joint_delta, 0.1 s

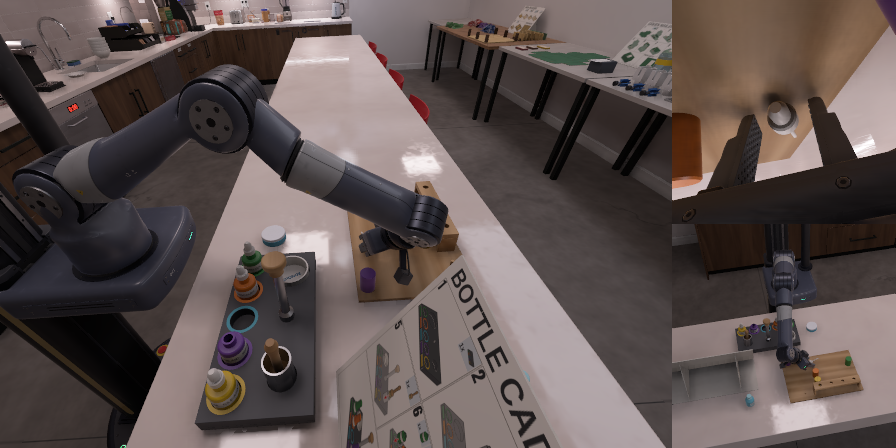R joints 11 73 44 33 88 50, 621 15 26, -24 60 -76, -93 -36 2, 41. Torso joints 565. Base. Camera 527 -490 508, 2 77 -63, 100 -6 -4

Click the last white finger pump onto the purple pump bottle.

R500500500500500500460 B500500500
